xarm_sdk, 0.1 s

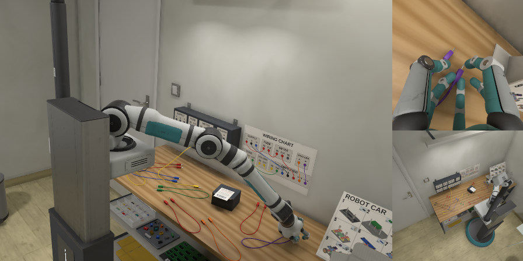R 660 -517 799, 65 -5 -76, -31 -93 -20, 40, tips 0 -36 147, 35 -11 147, 21 29 147, 1 12 145, -7 -9 145. Base. Camera -549 -986 1688, 68 65 -34, 71 -70 9
arm.set_servo_cartesian([660.4, -516.7, 799.0, -164.9, -38.5, -27.9])
arm.set_gripper_position(217)
arm.move_thumb(0.0, -36.2, 146.6)
arm.move_index(34.9, -11.1, 146.5)
arm.move_middle(21.2, 29.5, 146.6)
arm.move_ring(0.6, 12.1, 145.1)
arm.move_little(-6.6, -9.5, 145.5)
base.move(0.0, 0.0, 0.0)

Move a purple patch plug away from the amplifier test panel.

arm.set_servo_cartesian([660.0, -516.4, 795.7, -164.9, -38.5, -27.9])
arm.set_gripper_position(135)
arm.move_thumb(0.0, -36.4, 146.7)
arm.move_index(34.5, -11.0, 146.5)
arm.move_middle(21.2, 29.6, 146.5)
arm.move_ring(-2.2, -0.6, 140.3)
arm.move_little(-1.3, 2.7, 140.7)
